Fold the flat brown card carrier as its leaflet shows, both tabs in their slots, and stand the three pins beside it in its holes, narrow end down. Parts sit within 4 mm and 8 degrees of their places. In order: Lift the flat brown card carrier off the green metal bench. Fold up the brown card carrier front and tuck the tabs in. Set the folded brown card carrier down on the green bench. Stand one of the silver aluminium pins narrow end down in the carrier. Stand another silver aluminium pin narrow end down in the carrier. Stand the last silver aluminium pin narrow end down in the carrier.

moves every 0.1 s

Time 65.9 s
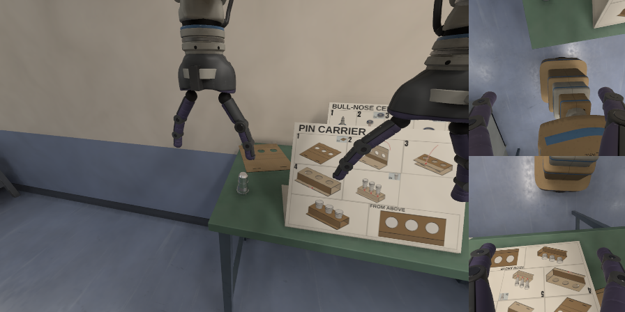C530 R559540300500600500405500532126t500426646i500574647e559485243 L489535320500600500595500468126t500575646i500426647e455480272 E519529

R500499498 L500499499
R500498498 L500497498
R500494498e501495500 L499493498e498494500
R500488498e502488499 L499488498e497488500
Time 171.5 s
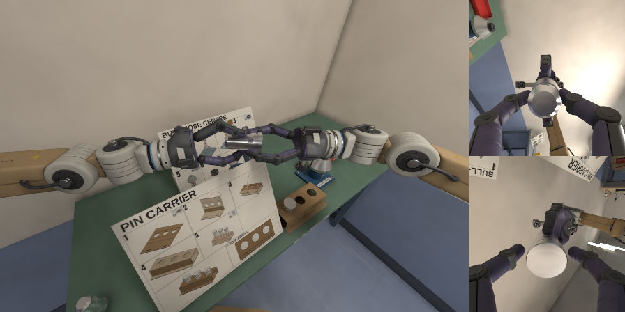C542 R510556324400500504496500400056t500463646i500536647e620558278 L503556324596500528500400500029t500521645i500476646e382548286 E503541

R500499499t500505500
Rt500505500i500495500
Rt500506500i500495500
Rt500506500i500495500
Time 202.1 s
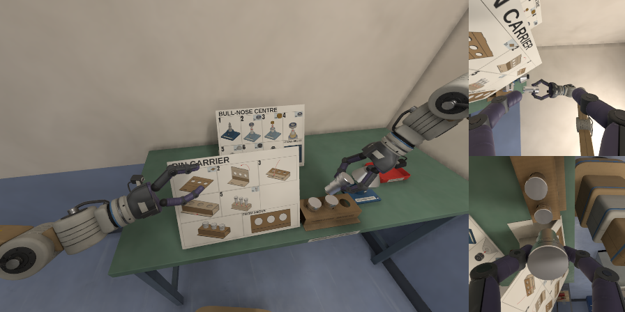C542 R583602335460592501495499400031t500477645i500524646e620528278 L476581318584500554500400500064t500540646i500460647e368558267 E503541

R536515511499500479500
R534516511499500478500
R533517511499500478500
R531519510499500480500
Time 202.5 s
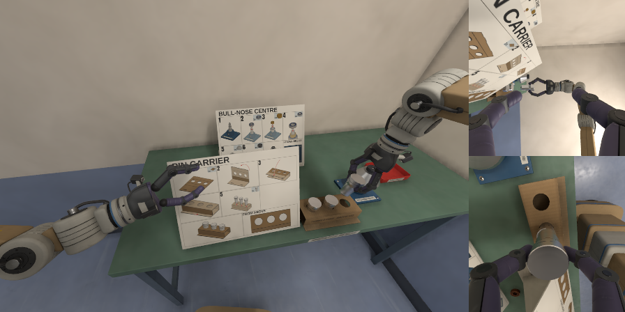C542 R598609340487599500495499400031t500477645i500524646e610526286 L476581318584500554500400500064t500540646i500460647e368558267 E503541

R526522508500500484500
R518523505500499489500 L500498499
R508521501500499494500
R502515499
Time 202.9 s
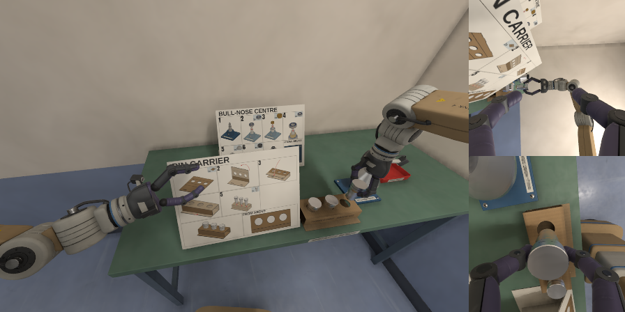C542 R605619342500600499496499400031t500477645i500524646e605531290 L476581318584500554500400500064t500540646i500460647e368557266 E503541

hold
R500500498
hold
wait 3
R500497497
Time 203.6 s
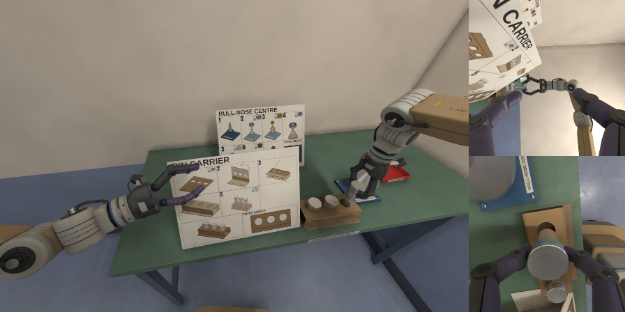C542 R605620342500600499496499400031t500477645i500524646e605532290 L476581318584500554500400500064t500540646i500460647e368557267 E503541

hold
hold
hold
R499504498
R499511498501500500500
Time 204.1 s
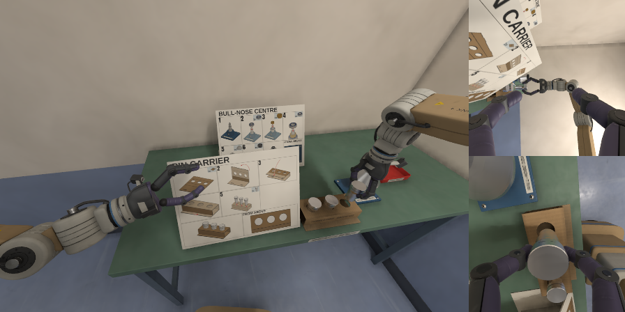C542 R605620342500600499496499400031t500477645i500524646e605532290 L476581318584500554500400500064t500540646i500460647e368557267 E503541

R499518498
R500521498
R500523499
R500523499
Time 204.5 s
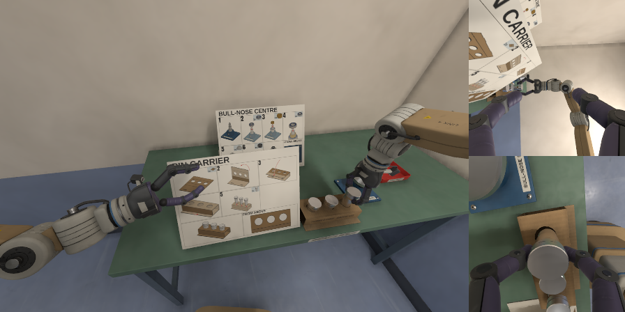C542 R605628342500600500496500400031t500477645i500524646e605538291 L476581318584500554500400500064t500540646i500460647e368557267 E503541

R500519498
R500514498
R500510498
R499506498
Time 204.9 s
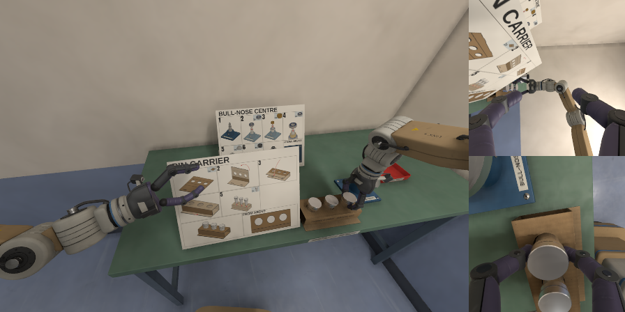C542 R605637342500600500496500400031t500477646i500524646e603543292 L476581318584500554500400500064t500540646i500460647e368557266 E503541

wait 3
Rt500520493i500469487
Rt500507498i500489497
Rt500499500i500501500
R500499498t500497500i500503500
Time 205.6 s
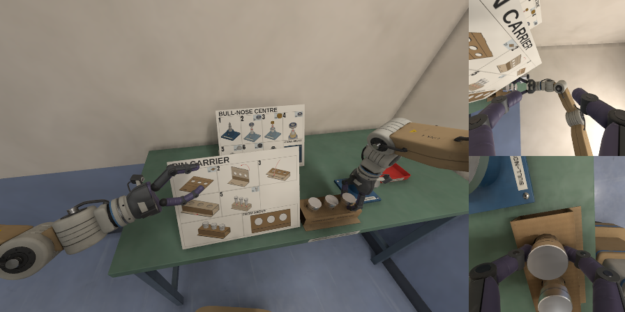C542 R605638342500600500496500400034t500475646i500525647e603543292 L476581318584500554500400500064t500540646i500460647e368557267 E503541

R500499498t500496500i500505500
Rt500486500i500513500
Rt500487500i500511500
Rt500491500
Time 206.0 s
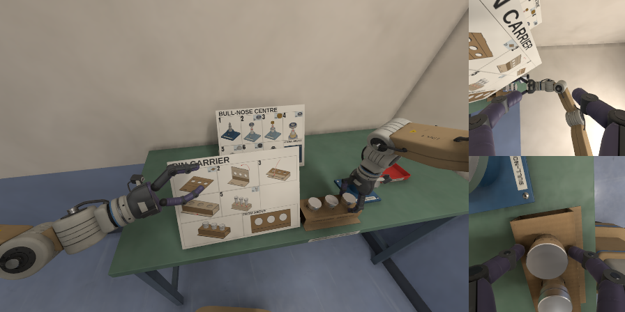C542 R605638342500600500496500400058t500462646i500537647e603543292 L476581318584500554500400500064t500540646i500460647e368557267 E503541

Rt500498500
Ri500501500
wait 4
R500498498
R500493498
R500486498
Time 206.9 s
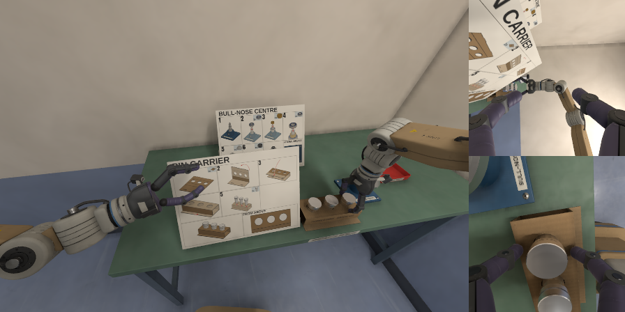C542 R605637342500600500496500400060t500461646i500538647e604543292 L476581318584500554500400500064t500540646i500460647e368557267 E503541

R500476498
R499467497
R499460493
R499456488
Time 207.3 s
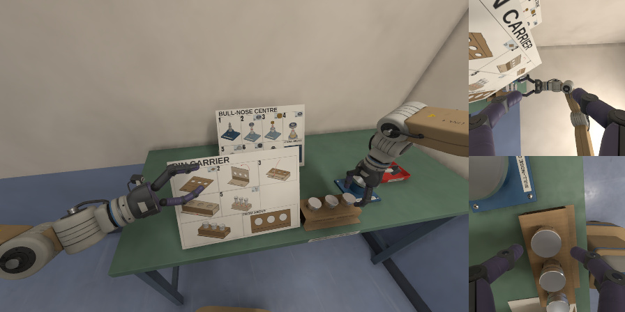C542 R605625341501600501496501400060t500461646i500538647e607535289 L476581318584500554500400500064t500540646i500460647e368557267 E503541

R499453483
R499452480
R499453478e510467482
R499456478e506467483
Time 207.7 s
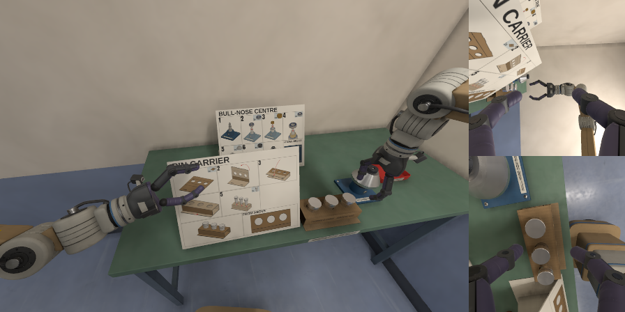C542 R604605334501600501496501400060t500461646i500538647e614522282 L476581318584500554500400500064t500540646i500460647e368557267 E503541

R499466482e502473486
R499477488e497481493
R500489493e496490498
L500499499
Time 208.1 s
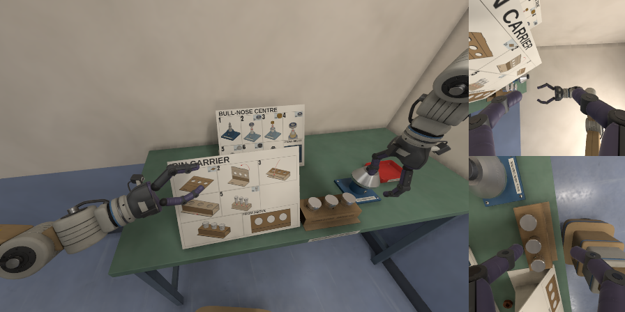C542 R604595330500600501496501400060t500461646i500538647e615513277 L476581318584500554500400500064t500540646i500460647e368557267 E503541

hold
hold
hold
hold
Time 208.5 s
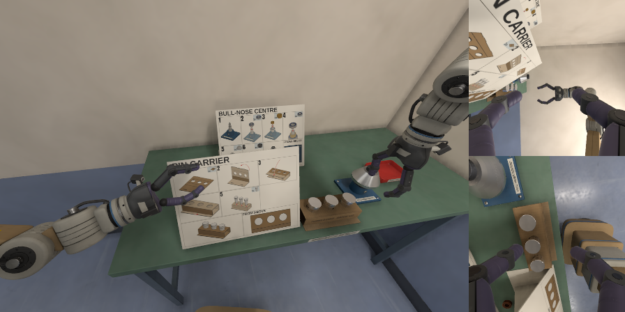C542 R604595329500600500496500400060t500461646i500538647e615513277 L476581318584500554500400500064t500540646i500460647e368557267 E503541

hold
hold
hold
hold
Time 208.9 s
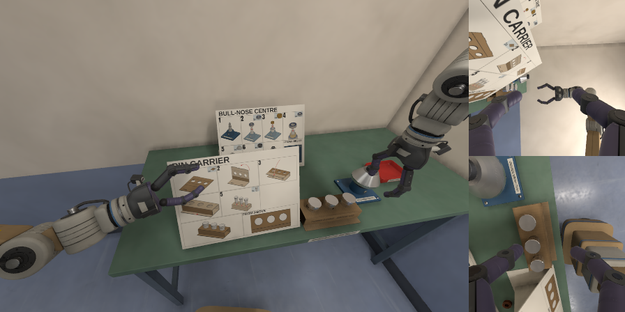C542 R604595329500600500496500400060t500461646i500538647e615513277 L476581318584500554500400500064t500540646i500460647e368557267 E503541

hold
hold
hold
hold
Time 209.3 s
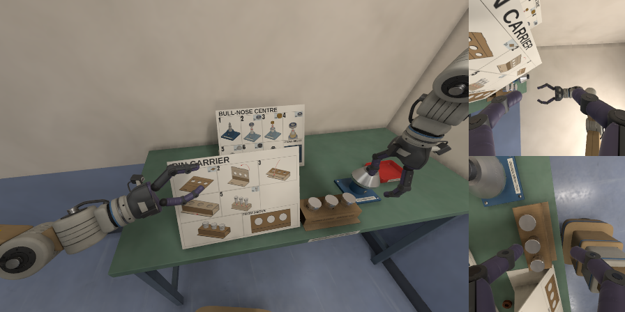C542 R604595329500600500496500400060t500461646i500538647e615513277 L476581318584500554500400500064t500540646i500460647e368557267 E503541

done
